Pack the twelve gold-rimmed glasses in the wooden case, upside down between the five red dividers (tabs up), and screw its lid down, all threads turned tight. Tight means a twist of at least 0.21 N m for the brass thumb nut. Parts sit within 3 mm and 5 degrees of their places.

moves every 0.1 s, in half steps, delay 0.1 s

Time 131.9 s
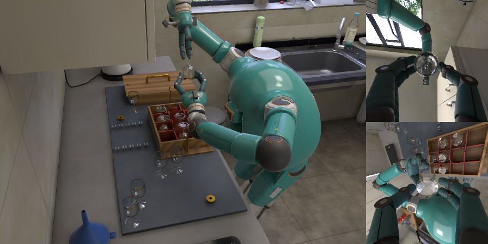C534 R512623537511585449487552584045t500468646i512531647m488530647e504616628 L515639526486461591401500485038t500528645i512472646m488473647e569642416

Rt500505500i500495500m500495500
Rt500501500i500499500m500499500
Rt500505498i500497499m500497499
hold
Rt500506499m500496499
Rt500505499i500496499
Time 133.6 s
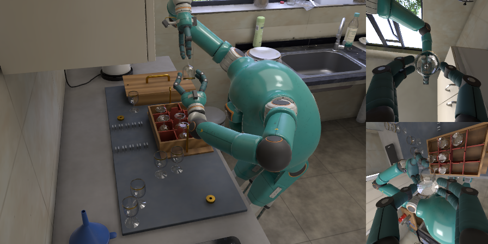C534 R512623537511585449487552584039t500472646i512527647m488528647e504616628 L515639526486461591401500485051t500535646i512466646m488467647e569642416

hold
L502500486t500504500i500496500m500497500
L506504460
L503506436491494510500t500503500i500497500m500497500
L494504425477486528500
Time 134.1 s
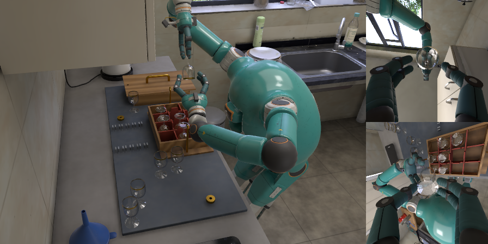C534 R512623537511585449487552584039t500472646i512527647m488528647e504616628 L516640520486461591401499485058t500539646i512463646m488463647e573642415

L483502426464478543500
L474504434455474551500
L471504437452472554500
L473502437453472557500
R500504500502502499500 L472504433453474559500
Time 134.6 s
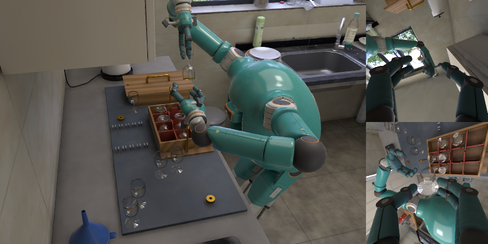C534 R512623537511585449487552584039t500472646i512527647m488528647e504616628 L509641500474491596421445473059t500539646i512462646m488462647e593639413

R496512499507508498500 L473504425451480558500
R492520498513516498500 L472506414447484557500
R490528499518522497500 L472508406447488557500
R490534499520526498500 L474510400447492557500
R488538498522528496500 L475512398446494555500
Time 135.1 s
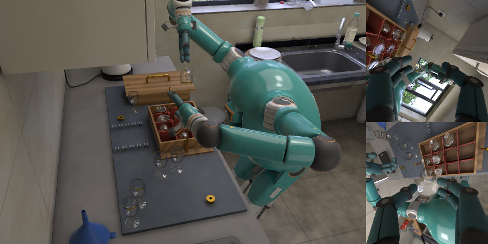C534 R511628537507590457500543590039t500472646i512527647m488528647e504615626 L502643479459515590460408498059t500539646i512462646m488462647e600639413

R488538498524528497500 L472512399444498554500
R486538498524528497500 L471514397441504551500
R486538498524528497500 L471518397437508548500
R485538500524528497500 L471520397436510545500
R486538498524530497500 L471522395437514543500
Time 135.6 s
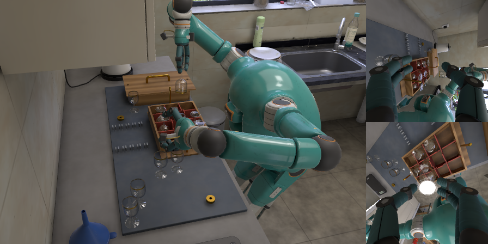C534 R507639537500597477525522594039t500472646i512527647m488528647e504613620 L494648451448539576507413549059t500539646i512462646m488462647e599638413

R486538498524530497500e501490469 L470524393435516541500e468492503
R486542498522528496500e500494473 L468528392435522536500
R488546498520524496500 L468528392432526531500
R490550499515518498500 L467538390433528528500
R494556500509512499500 L466544391434530526500
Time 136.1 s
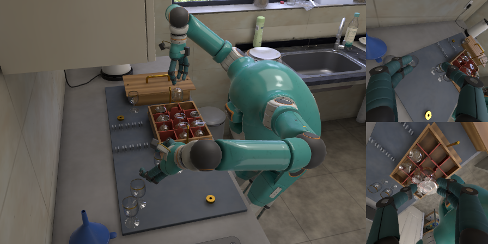C534 R504651537500600497548502587039t500472646i512527647m488528647e504611612 L486655421444561556543464583059t500539646i512462646m488462647e590637414

R498554499 L472560414444526519500
R500542500 L482578449465516512500
R500524500500500500500 L491578476481508507500
R500510500 L496562493
L498536499
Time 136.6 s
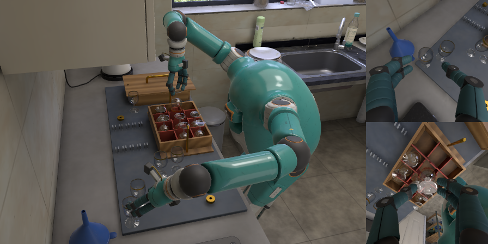C534 R503661537500600500552500586039t500472646i512527647m488528647e501615611 L481673404443571542560500580059t500539646i512462646m488462647e580640414

L499516502
hold
hold
hold
R498508499499500498500 L484514510
R494520500497500495500 L469528518
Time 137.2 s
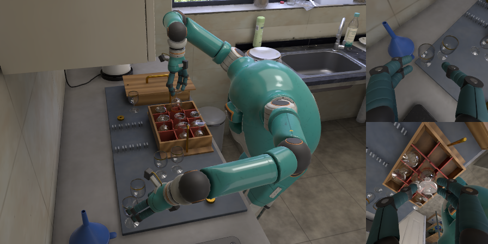C534 R503661537500600500552500586039t500472646i512527647m488528647e501616611 L481677405443571542559500581059t500539646i512462646m488462647e581641414

R494538500 L463538524
R498550501 L468536522t500497500i500503500m500503500
R500556500e491516501 L476530518t500496500
R500556500 L481522513t500497500m500503500
R500546500 Lt500495500i500505500m500505500
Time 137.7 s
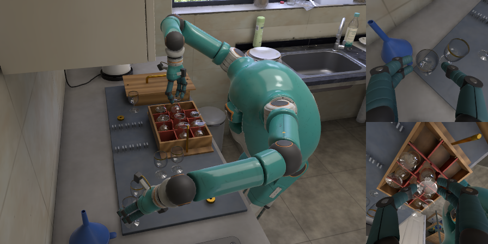C534 R502672537503600499552500586039t500472646i512527647m488528647e498620612 L473685410443571542559500581056t500537646i512464646m488464647e576644414

R500534500 L497504503t500495500i500505500m500505500
R500516500 Lt500495500i500505500m500505500
Lt500495500i500505500m500505500
Lt500495500i500505500m500505500
Lt500495500i500505500m500505500
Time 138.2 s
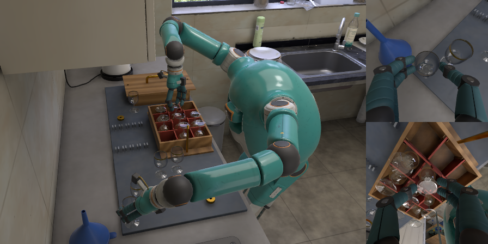C534 R502679537503600499552500586039t500472646i512527647m488528647e497623613 L471687411443571542559500581044t500531646i512470646m488470647e575644414

Lt500499500i500500501m500501500
Lt500496499i500502500m500503499
Lt500492497i500505498m500506498
Lt500489497i500508498m500508498
hold
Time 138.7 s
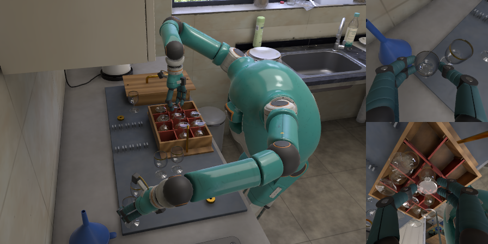C534 R502679537503600499552500586039t500472646i512527647m488528647e497623613 L472687411443571542559500581039t500528645i512472646m488472647e575644414

Li500508498m500508498
L500496500
R501504498 L500480500
R502508499 L500460500
R502510501 L500434500e494478506
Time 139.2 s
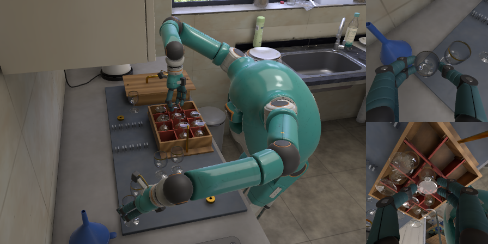C534 R502680537503600499552500586039t500472646i512527647m488528647e497623613 L471684411443571542559500581039t500528645i512472646m488472646e575644414

R500508500t500503499i500498499m500497499 L499416502e490468512
Rt500501500i500499500m500499500 L502402507504498499500
Rt500499500i500501500m500501500 L507402519512494495500
Rt500498500i500502500m500502500 L519420548531486488500
Rt500497500i500503500m500504500 L530444580550476482500
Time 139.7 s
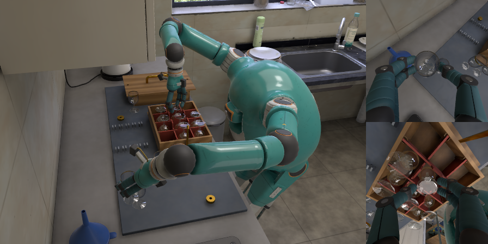C534 R503681537503600499552500586041t500470646i512528647m488529647e496624612 L473660414443569545556493582039t500528645i512472646m488472646e573637417

R500500500502500501500i500503500m500503500 L538460595561472477500
R500496500t500498500 L541466600566470476500
R500480500500500500500 L539472600565472472500
R502460501 L539476600565478465500
R502436501 L537478597564482461500
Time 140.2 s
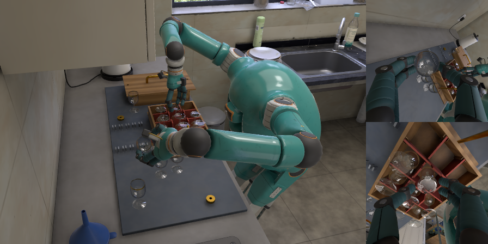C534 R503678537502600499552500586047t500468646i512531647m488532647e497623612 L483650440444551565528438573039t500528645i512472646m488472646e587637414

R502420501498496501500i500501500 L536480595562486460500
R507408504491486503500e522466517 L536482595563488459500
R514404508482476505500e524468530 L536484595561490456500
R518406510475470505500 L536486595558496453500
R520414510473466506500 L534488594555500450500
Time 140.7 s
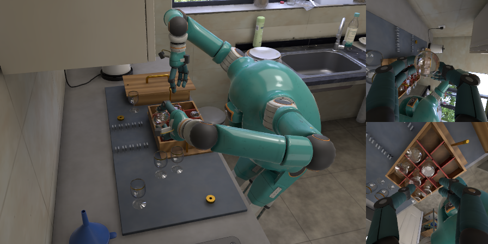C534 R505653538501599487538512592048t500467646i512532647m488532647e502615618 L494644469452527584484404522039t500528645i512472646m488472646e596638413

R518418510472464508500 L533490592554504447500
R518418510472466508500 L533492590552506445500
R520418508473466506500 L533494590550508444500
R520418508475466507500 L533494590548510446500
R516422509475466507500e511494520 L531496589547514443500e474494503
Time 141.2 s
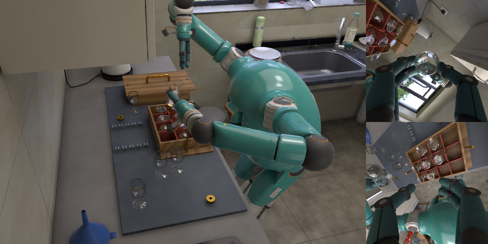C534 R510633539502594465509535593048t500467646i512532647m488532647e505614625 L502642491464507593442420484039t500528645i512472646m488472646e595638413

R514430508475470505500 L532500587543518442500
R513446506482476505500 L532500587539522441500
R507466504489484503500 L531504585537524440500
R504482501494492500500 L530502580536524444500
L525502575532522449500
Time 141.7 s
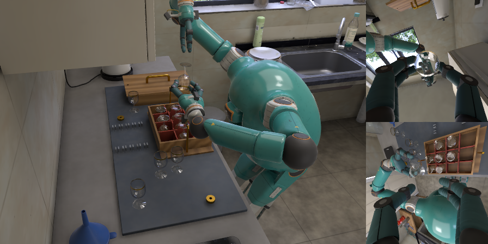C534 R513618541508587451487550586048t500467646i512532647m488532647e507613628 L511642515480486597407471477039t500528645i512472646m488472646e584638414

L520502556524516461500
L514502538516510474500
L507500517508504486500e486498504
L503500505503502497500
hold
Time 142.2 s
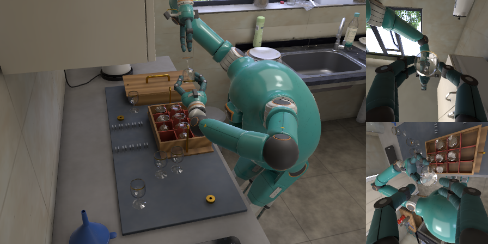C534 R513618541508586450487550586048t500467646i512532647m488532647e507613629 L515642526485474596401501485039t500528645i512472646m488472646e573640416

hold
R497516495498500499500
R497530489496500499500t500501500m500499500
R497532489496500499500i500499500
R499524489496500499500
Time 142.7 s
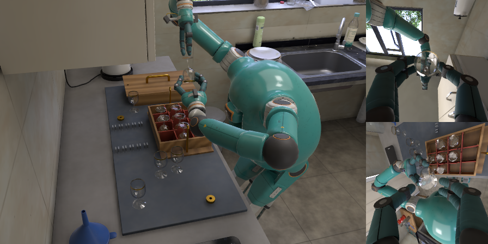C534 R513622539508586449487552585047t500468646i512532647m488531647e506615629 L515642526486474596401500485039t500528645i512472646m488472646e573640416

R501520490
R501518490i500499500
hold
R499504498
hold
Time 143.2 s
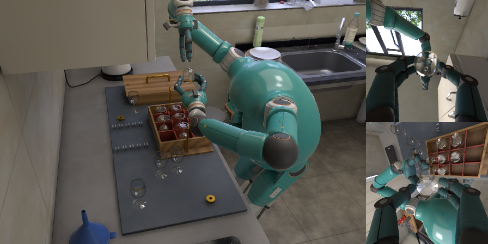C534 R513626537509585448488553584046t500468646i512531647m488531647e504618630 L515642526486474596401500485039t500528645i512472646m488472646e573640416

R500500500t500505500i500495500m500495500
hold
Rt500505500i500495500m500495500
Rt500501500i500499500m500499500
Rt500505498i500498499m500497499
hold
Ri500497499m500496499
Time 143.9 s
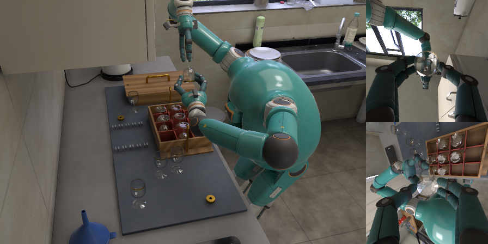C534 R513626537509585448488553584040t500471646i512528647m488528647e504618630 L515642526486474596401500485039t500528645i512472646m488472646e573640416

Rt500505499
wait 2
Lt500495499i500504499m500504499
Lt500501500i500501500m500501500
Lt500502500i500498500m500498500
Lt500502500i500497500m500497500
Lt500503500i500496500m500496500
Lt500505500i500494500m500495500
Li500496500
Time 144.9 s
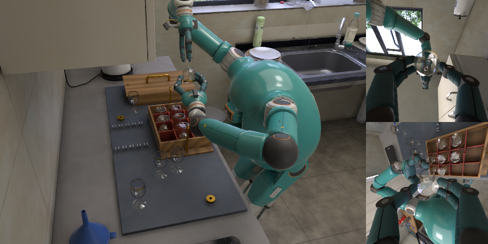C534 R513626537509585448488553584039t500472645i512528646m488528647e504618630 L515642526486474596401500485044t500531645i512470646m488469647e573640416

Li500497500m500497500
hold
Lt500501500
L502498486t500504500i500496500m500496500
L506498460
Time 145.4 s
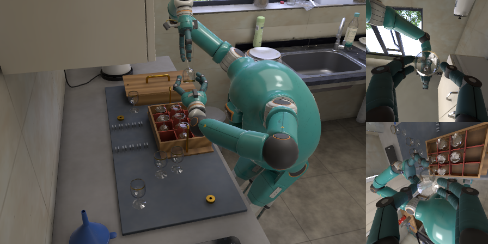C534 R513626537509585448488553584039t500472645i512528646m488528647e504618630 L515642526486474596401500485053t500536645i512466646m488466646e573640416

L504496440493494508500
L497498434481484528500
L490498438470474543500
L482498450463468552500
L477498458460466555500
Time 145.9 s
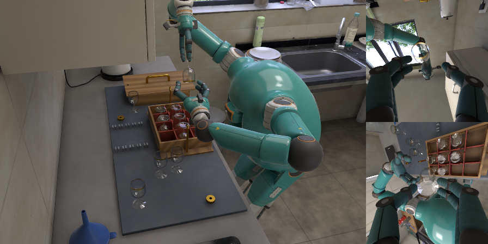C534 R513626537509585448488553584039t500472645i512528646m488528647e504618630 L514642510477485596407475473059t500539645i512462646m488462646e588639413

L477500459458466556500
R502504501504504499500 L479502454456468556500
R504512501509510499500 L479502446452472554500
R506522502515518498500 L479504437447476551500
R510530503520524496500 L479506431442478547500
